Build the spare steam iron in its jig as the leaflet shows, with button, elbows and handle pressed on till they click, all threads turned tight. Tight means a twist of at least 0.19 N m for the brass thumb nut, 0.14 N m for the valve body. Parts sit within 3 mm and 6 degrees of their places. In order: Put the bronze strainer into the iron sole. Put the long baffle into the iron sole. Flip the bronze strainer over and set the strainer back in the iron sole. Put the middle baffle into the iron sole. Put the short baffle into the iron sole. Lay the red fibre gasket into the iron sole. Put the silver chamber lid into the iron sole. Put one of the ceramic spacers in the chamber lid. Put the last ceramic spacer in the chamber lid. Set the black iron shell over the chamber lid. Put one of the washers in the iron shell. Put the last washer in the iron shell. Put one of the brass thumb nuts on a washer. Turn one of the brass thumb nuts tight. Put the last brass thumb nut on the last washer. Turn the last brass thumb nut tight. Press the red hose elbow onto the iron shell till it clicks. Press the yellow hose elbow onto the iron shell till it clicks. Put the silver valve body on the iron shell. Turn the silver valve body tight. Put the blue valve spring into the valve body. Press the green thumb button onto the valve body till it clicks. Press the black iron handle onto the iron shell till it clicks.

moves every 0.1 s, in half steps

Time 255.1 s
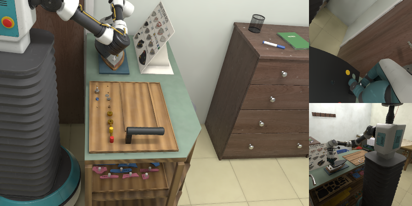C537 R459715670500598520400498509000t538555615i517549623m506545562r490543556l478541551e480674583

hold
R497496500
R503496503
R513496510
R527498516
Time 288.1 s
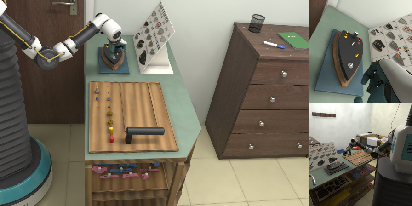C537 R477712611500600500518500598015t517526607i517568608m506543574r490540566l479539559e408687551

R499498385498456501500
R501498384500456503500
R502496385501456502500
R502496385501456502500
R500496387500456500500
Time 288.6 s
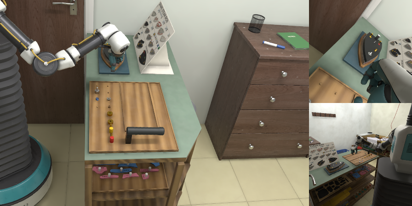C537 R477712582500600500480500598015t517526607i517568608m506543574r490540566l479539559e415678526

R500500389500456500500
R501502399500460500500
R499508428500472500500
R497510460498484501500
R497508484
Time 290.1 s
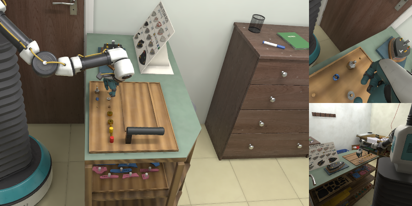C537 R477731560499600500452499588015t517526607i517568608m506543574r490540566l479539560e415676524

R497540500
R497522500
R497508500
R497504500
hold
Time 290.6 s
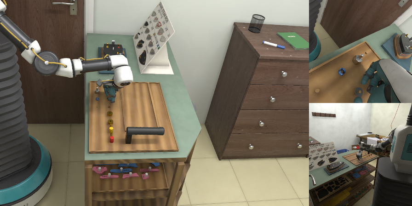C537 R477740560500600500452500588015t517526607i517568608m506543574r490540566l479539560e415677527

hold
hold
R496498501
R496502501
hold
hold
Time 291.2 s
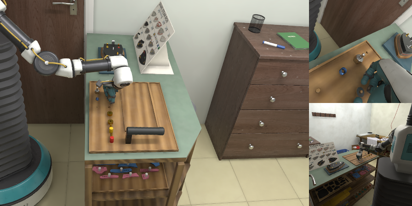C537 R477741560500600500452500588015t517526607i517568608m506543574r490540566l479539560e415678528

R497496503
hold
hold
R497496500
Rt500505500i500495500
hold
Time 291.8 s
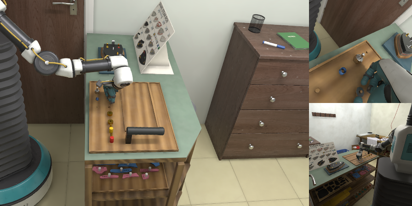C537 R477741561500600500452500588012t517528607i517565608m506543574r490540566l479539559e415678528

Ri500495500
Rt500502500i501495500
Ri501495500
Rt500502500i501494500
Rt500503500i500495500
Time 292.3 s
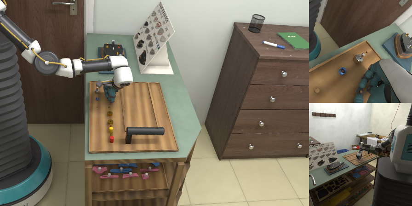C537 R477741561500600500452500588006t517531607i518559609m506543574r490540566l479539559e415678528

Rt500501499i500498499
Ri500498498m500500498r500500498l500500498
Rt501502498m500500497r500500497
Rm500500497r500500497l500500497
Rt500501499m500500497r500500497
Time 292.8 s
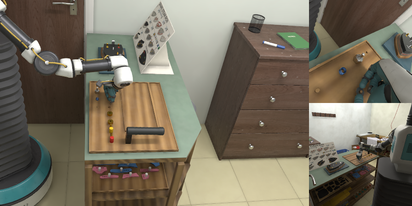C537 R477741561500600500452500588005t517531607i518559608m506543571r490540563l479539557e415678528

hold
Rt500501499m500500498r500501498l500501499
R496494501
R496488501
R497482500
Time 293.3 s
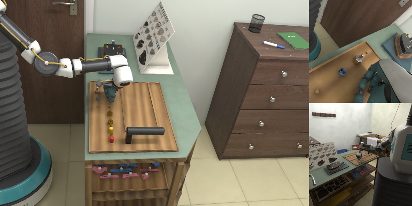C537 R477740561500600500452500588005t517531607i518559608m507543569r490541561l478540555e415678527

R497478500
R497474500
R497472500
R497460500
R497440500
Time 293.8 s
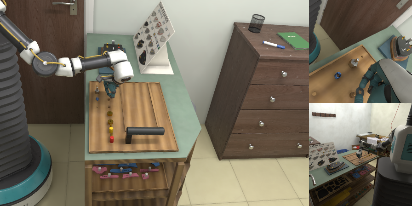C537 R477733561500600500452500588005t517531607i518559608m507543569r490541561l478540555e415677524

R497422500
R496414501
R497418508
R496430520500504500500
R495448541500512500500
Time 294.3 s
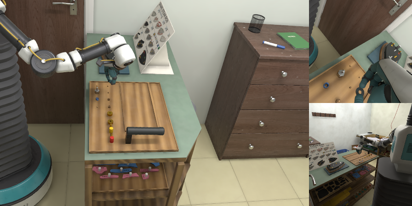C537 R477716562500600500453500588005t517531607i518559608m507543569r490541561l478540555e417671517

R492468562500518500500
R491486579500522500500
R492494586500524500500
R494496589500526500500
R492496589500526500500
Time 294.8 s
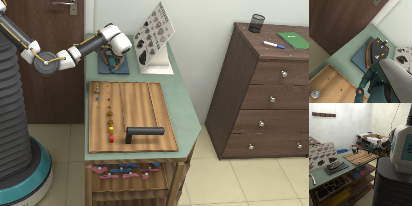C537 R476713583500600499473500596005t517531607i518559608m507543569r490541561l478540555e415677526

R493498587502526499500
R492496589502526499500
R492498589500526500500
R492496589500526500500
R492496589502524499500
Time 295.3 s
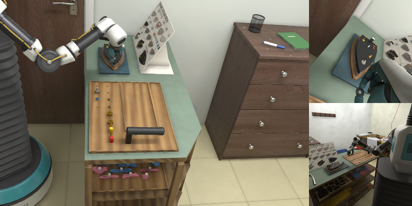C537 R475713605499600500495500600005t517531607i518559608m507543569r490541561l478540555e412684543

R492496586500524497500
R492496586499526498500
R492496586500526500500
R492496589500526500500
R492496586500526497500
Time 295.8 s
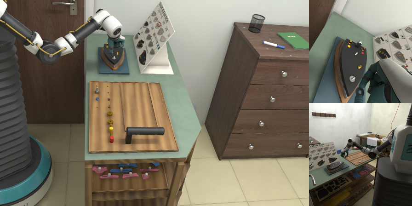C537 R473713627499600500517500599005t517531607i518559608m507543569r490541561l478540555e406686564

R490496587500526497500
R490498587499524498500
R492496589500524500500
R493496587500526500500
R492496586502526499500
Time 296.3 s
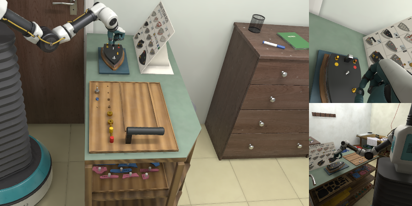C537 R472713648499600500538501593005t517531607i518559608m507543569r490541561l478540555e400682583

R492498583500524497500
R491506573500522497500
R494518558499518498500
R494528536500512500500
R497526518
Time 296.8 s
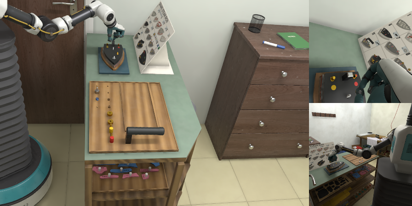C537 R471717663499600500551501586005t517531607i518559608m507543569r490541561l478540555e397675595

R497520505
R497506500
hold
hold
hold
R500510500
